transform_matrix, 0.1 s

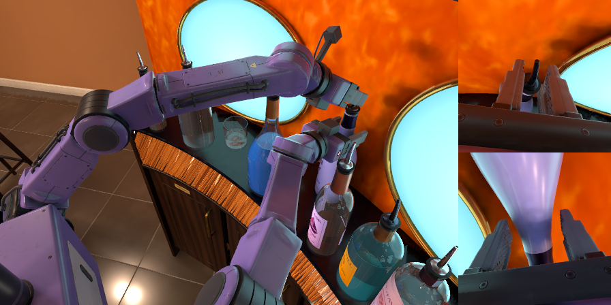R 771 55 228, 96 16 -22, -16 99 0, 62. L 759 57 328, 84 -5 -54, 0 -100 10, 28. Camera 272 -315 717, 31 65 -70, 87 -48 -5
right matrix: -0.217 -0.162 0.963 0.771 -0.035 0.987 0.159 0.055 -0.976 0.000 -0.220 0.228; gripper: 0.062
left matrix: 0.538 0.000 0.843 0.759 0.082 -0.995 -0.052 0.057 0.839 0.097 -0.535 0.328; gripper: 0.028

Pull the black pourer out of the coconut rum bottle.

right matrix: -0.212 -0.163 0.964 0.772 -0.035 0.987 0.159 0.056 -0.977 0.000 -0.215 0.229; gripper: 0.023
left matrix: 0.533 0.009 0.846 0.768 0.097 -0.994 -0.051 0.055 0.840 0.109 -0.531 0.323
